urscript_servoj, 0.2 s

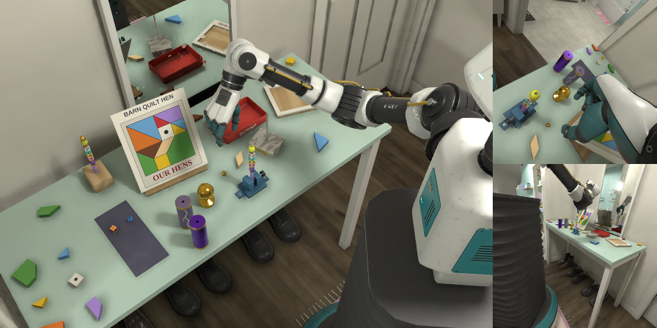R joints 30 40 88 73 -99 -53, 498 -359 994, -1 0 -100, 46 89 0, 34, tips 15 14 124, 15 82 125, 6 43 75, -10 41 66, -22 39 60. Torso joints 406. Base. Camera 353 547 2019, 7 -62 -78, -100 -8 -2
servoj([0.5315, 0.6918, 1.5403, 1.2689, -1.7192, -0.9168])
rq_move(165)
set_thumb([0.015, 0.014, 0.124])
set_index([0.015, 0.082, 0.125])
set_middle([0.006, 0.043, 0.075])
set_ring([-0.010, 0.041, 0.066])
set_little([-0.022, 0.039, 0.060])
set_torso([0.406])
set_base([0.000, 0.000, 0.0000])

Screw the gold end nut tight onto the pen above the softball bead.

servoj([0.5911, 0.5964, 1.3096, 1.1746, -1.7306, -1.1878])
rq_move(206)
set_thumb([0.015, 0.025, 0.124])
set_index([0.015, 0.070, 0.125])
set_middle([0.006, 0.043, 0.074])
set_little([-0.021, 0.039, 0.060])
set_base([0.000, 0.000, -0.0002])
